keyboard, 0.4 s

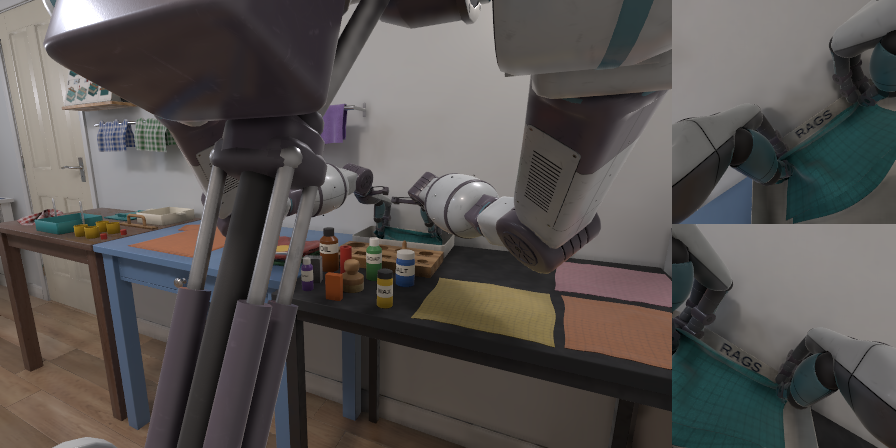R 328 284 1195, 19 92 34, 43 -39 81, 0, tips 22 51 152, 31 68 154, 6 64 153. L 163 293 1265, 10 98 16, -52 19 -84, 0, tips 21 -46 154, 30 -63 155, 6 -62 155. Base. Camera 1120, 0 21 98, 100 1 0

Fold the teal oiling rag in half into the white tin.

R> z20 thumb -4 -38 12 index 0 26 7 middle 0 20 5 L> z20 thumb -2 31 8 index 1 -31 6 middle 0 -25 3
